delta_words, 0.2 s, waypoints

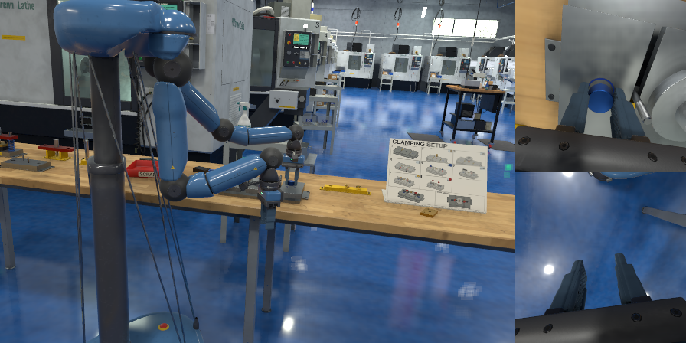R 63 541 1310, 0 100 0, -31 0 95, 38. L 183 541 1802, 0 100 0, -98 0 21, 31. Base. Camera 600, 1 27 96, 100 -5 0

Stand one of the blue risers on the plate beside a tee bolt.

R right 0 tipaway 0 L down 11 tipaway 0 close 10 B500500500
